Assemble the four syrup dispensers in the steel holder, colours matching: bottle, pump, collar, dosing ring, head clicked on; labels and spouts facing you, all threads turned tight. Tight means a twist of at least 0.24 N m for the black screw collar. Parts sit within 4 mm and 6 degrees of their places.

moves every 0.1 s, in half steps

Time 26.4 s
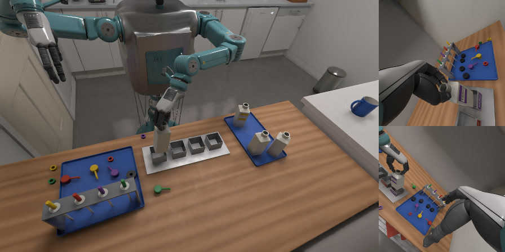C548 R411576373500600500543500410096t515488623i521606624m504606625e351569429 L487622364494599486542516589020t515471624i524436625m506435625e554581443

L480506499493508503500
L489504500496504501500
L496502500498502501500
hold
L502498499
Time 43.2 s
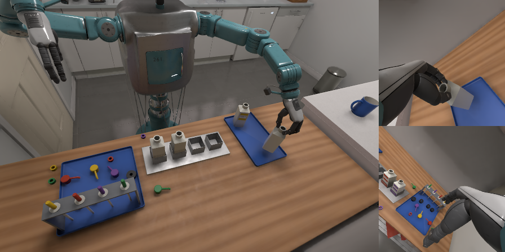C548 R411576373500600500543500410096t515488623i521606624m504606625e351569429 L608629377500600500445500583022t515472624i524436625m507435625e588581469

L386460504500462500500t501489497i499505498m500506498
L382472501500462500500
L380478500501464502500
L380482500501464502500m499506498
L379484503501464502500e450476449
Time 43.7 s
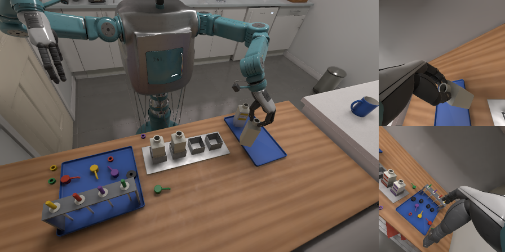C548 R411576373500600500543500410096t515488623i521606624m504606625e351569429 L577623377500600500420500560021t515472624i523436625m506435625e582574463

L380486502499464503500e443478447
L380490502497464503500e439488449
L379494503493464505500e435494450
L379498503490464508500
L380500502487464510500
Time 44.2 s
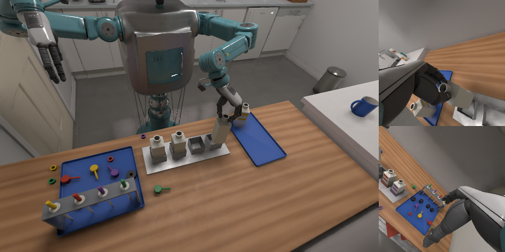C548 R411576373500600500543500410096t515488623i521606624m504606625e351569429 L544621378496600493405499531021t515472624i523436625m506435625e566571450

L387504504487466511500
L417508503489474511500
L449508503488484509500
L471508503491492506500
L479506502493496505500e495500498
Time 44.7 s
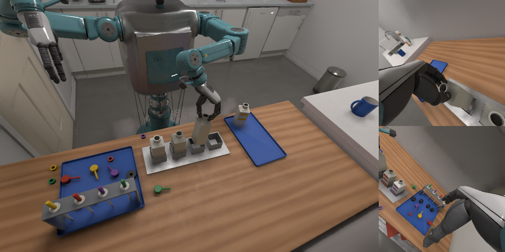C548 R411576373500600500543500410096t515488623i521606624m504606625e351569429 L527622378491598482401494514021t515472624i523436625m506435625e555574444

L489504500
hold
hold
hold
hold
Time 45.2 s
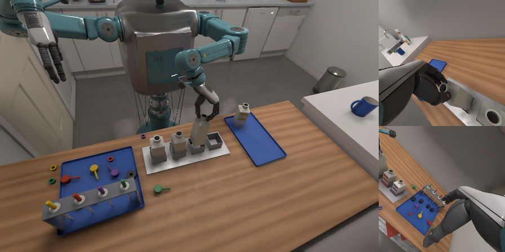C548 R411576373500600500543500410096t515488623i521606624m504606625e351569429 L526623378491598481401493514021t515472624i523436625m506435625e555573444

L498512501
L497522503499502498500
L504520516
L511510523501502497500
L505514507509500494500t500489497i500505499
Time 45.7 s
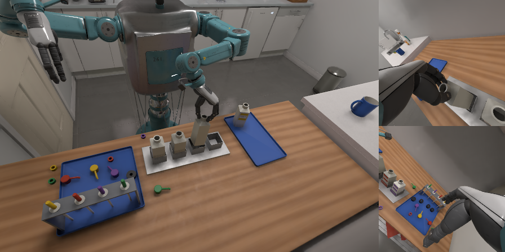C548 R411576373500600500543500410096t515488623i521606624m504606625e351569429 L527627381492598482401495515021t515472624i523436625m506435625e557575445

L490522480516500492500
L482532466520500492500
L482536464520500490500
L487536473514500492500
L491532482510500494500
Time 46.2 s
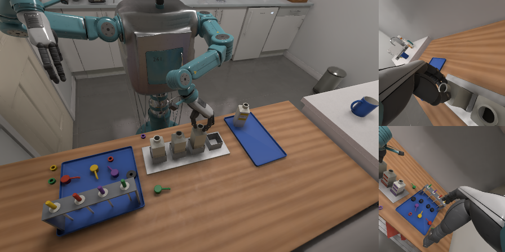C548 R411576373500600500543500410096t515488623i521606624m504606625e351569429 L524635375499600498401500514021t515471624i524436625m506435625e541580439

L496524491
L499514496
L500506500
L500502500
hold
hold
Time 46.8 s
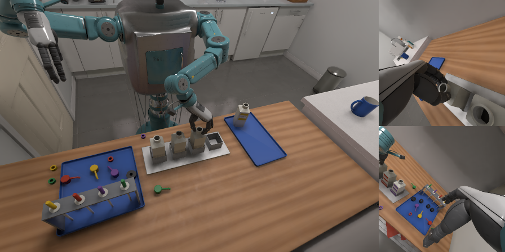C548 R411576373500600500543500410096t515488623i521606624m504606625e351569429 L523638374501600500401501514021t515471624i524436625m506435625e538582439

L500500500t500495499i499502499m500503499
L500498500t501500500i500500501m500501500
Lt500501500i500499500m500499500
L500496500
L500482500i500499500m500499500
L506468504t500501500i500498500m500498500
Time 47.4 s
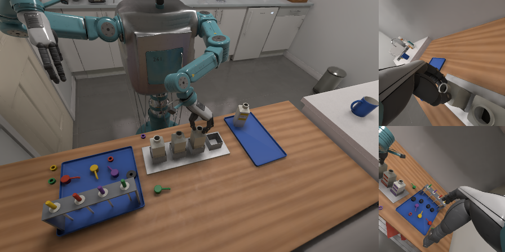C548 R411576373500600500543500410096t515488623i521606624m504606625e351569429 L524635374501600499401501514025t515473624i524434626m506433626e538581439

L530454527t500506500i500494500m500494500
L558450548501496502500
L578460562501494502500t500504500m500497500e601454538
L585476568500494500500t500501500i500498500e596442546
L587490573502494499500e586434554
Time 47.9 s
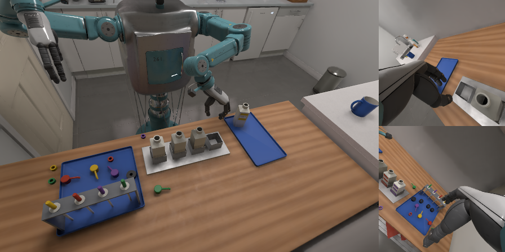C548 R411576373500600500543500410096t515488623i521606624m504606625e351569429 L541626388500600499401501511035t515479624i524428625m506428626e558571446

L589500572503494501500e577438560
Re500500500 L591506572503492501500e574460563
L588510571503492501500e575488565
L589514568502494499500e571500566
L590514565502494499500e567504570
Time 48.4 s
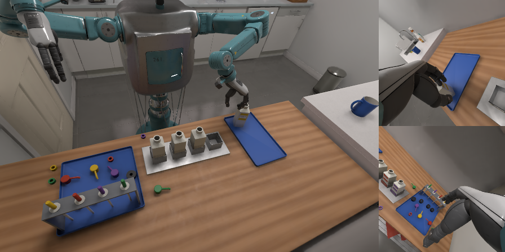C548 R411576373500600500543500410096t515488623i521606624m504606625e351569429 L565628406500600500400500505036t515479624i524428625m506428626e579563463

L589518566500494500500e561508573
L583522562500494500500e555514573
L563518546502494499500e536510553
L541514529e520504533
L524508516500498500500e513504523
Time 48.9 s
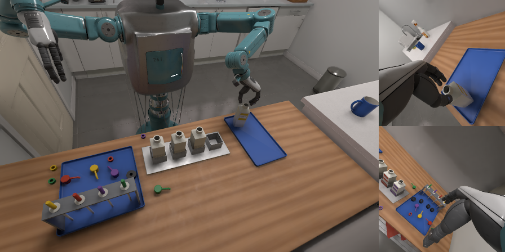C548 R411576373500600500543500410096t515488623i521606624m504606625e351569429 L582633419500600500400500500036t515479624i524428625m506428626e591565479

L515506511e510508515
L509502507e503500507
Le501498504
hold
hold
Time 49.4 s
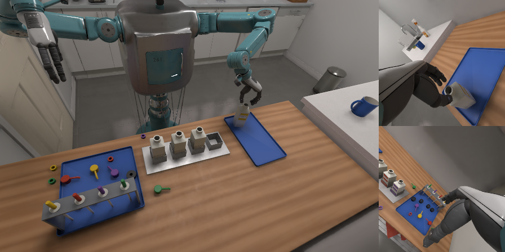C548 R411576373500600500543500410096t515488623i521606624m504606625e351569429 L583633420500600500400500500036t515479624i524428625m506428626e593565482

L501512502
L502524499502498499500t500498500i500502500m500502500
L502528499t500496500
L500524500t500498500i500502500m500502500
L500516500t500496500i500505500m500505500
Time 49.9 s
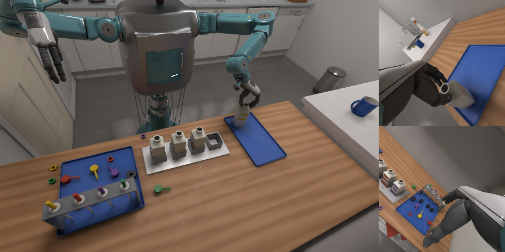C548 R411576373500600500543500410096t515488623i521606624m504606625e351569429 L584639420500600501400500499031t515476624i524430625m506430625e592568480

L500508500t500496500i500505500m500505500
Li500505500m500505500
L500502500t500496500i500505500m500506500
Lt500499500i500501500m500501500
Lt500495499i499502499m500502499
Lt501490498i499504499m500503498
Lt501488497i499505498m500505497
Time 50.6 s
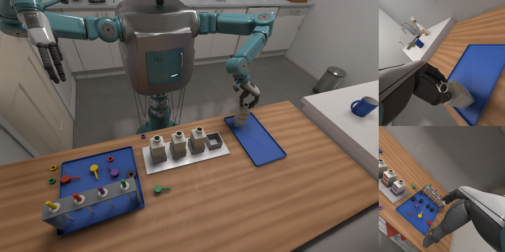C548 R411576373500600500543500410096t515488623i521606624m504606625e351569429 L584639420500600501400500499022t515472624i524435625m506435625e592569480

L500498500t501489497
L500488500500502500500t501488497i499507498m500506498
L499476498500508500500
L493466494500530500500
L489460489500552500500e510476535
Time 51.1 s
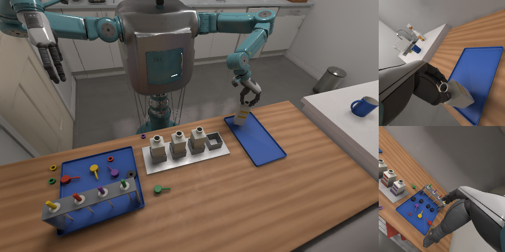C548 R411576373500600500543500410096t515488623i521606624m504606625e351569429 L583634419500600501401500514021t515472624i524436625m506436625e593567482

L485460484500562500500
L480464482500564500500
L476470477500566500500
L474472474498566501500
L470476473498564501500e505494524
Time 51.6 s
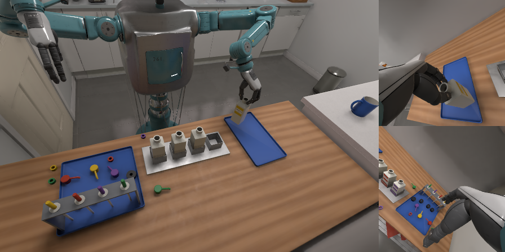C548 R411576373500600500543500410096t515488623i521606624m504606625e351569429 L577625413500600500427500568021t515472624i524436625m506436625e596564492

L470478473500564500500
L469482471501564502500
L469484469501564502500
L469488469500564500500
L467490470500566500500e497498493
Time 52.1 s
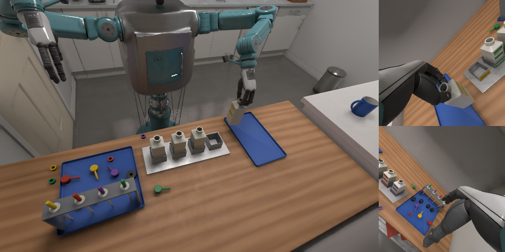C548 R411576373500600500543500410096t515488623i521606624m504606625e351569429 L568621406500600501477499597021t515472624i524436625m506436625e597564494

L467490470500566500500
L468490468498564501500
L468496468498564501500
L466498468500566500500
L467500470498566501500
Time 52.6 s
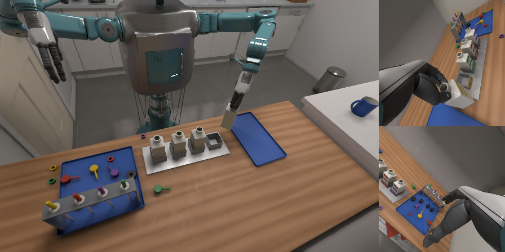C548 R411576373500600500543500410096t515488623i521606624m504606625e351569429 L559619397500600500537500593021t515472624i524436625m506436625e595566487

L467502470494566502500
L469504469490564502500
L469506469488564503500e482534454
L469510471484566502500e478538449
L470512473481562501500e475536454
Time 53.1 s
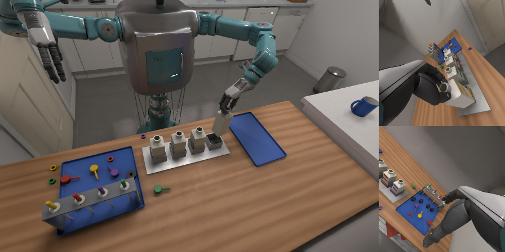C548 R411576373500600500543500410096t515488623i521606624m504606625e351569429 L550621389495599491583509556021t515472624i524436625m506436625e591576474

L477512481483546500500
L487508490486530501500
L494506496488518503500
L496504495492512501500
hold
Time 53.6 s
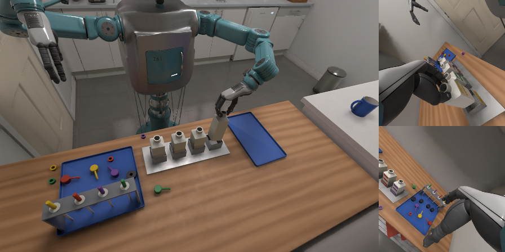C548 R411576373500600500543500410096t515488623i521606624m504606625e351569429 L547623386491598482593515535021t515472624i524436625m506436625e588582470

hold
L500500500500500500500
hold
L500502500
L498512501498494501500
L500520504496490501500
L508516516
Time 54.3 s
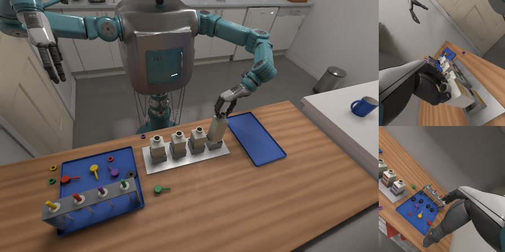C548 R411576373500600500543500410096t515488623i521606624m504606625e351569429 L547625386491598480591516538021t515472624i524436625m506436625e589583471

L514510525500496500500
L503512507507498495500
L491522482516500492500
L484532465522500489500
L483536464520500490500
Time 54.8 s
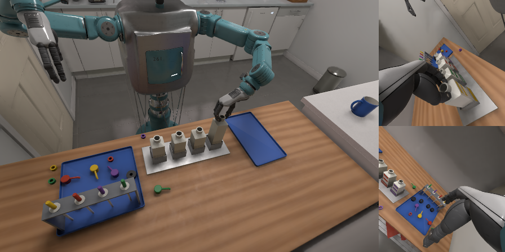C548 R411576373500600500543500410096t515488623i521606624m504606625e351569429 L547630386495599487591510540021t515472624i524436625m506436625e586583467

L487534473516500492500
L491532482510500494500
L494524490505500496500
L497516497e495500493
L500506500500500500500
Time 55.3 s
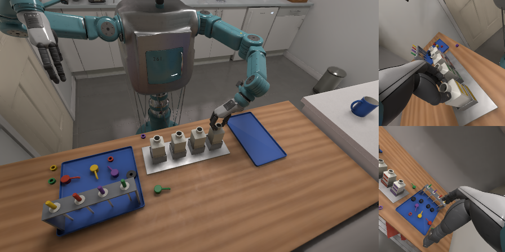C548 R411576373500600500543500410096t515488623i521606624m504606625e351569429 L545638381501600498591500540021t515472624i524436625m506436625e578585459

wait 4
Ri501500500
Ri502500500m501500500
Rm502500500
Rm502500500
Ri501500500
hold
hold
hold
Lt500494498i500503499m500503499
Lt500501500i500501500m500501500
L500498500i500499500m500499500
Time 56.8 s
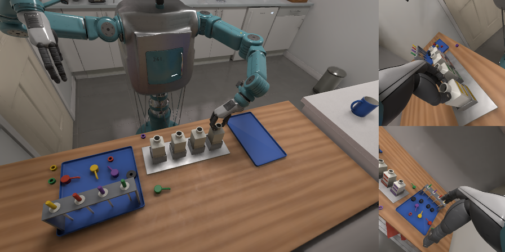C548 R411576373500600500543500410096t515488623i524605624m506606625e351569429 L545638381501600498591500540022t515473624i524436625m506436625e578585459

L500494500
L500482500t501500500i500498500m500499500
L501466504500494500500t500501500i500498500m500498500
L507442517502470499500t500507500i500492500m500491500
L511424534503448501500t500510500i500490500m500489500e551438564
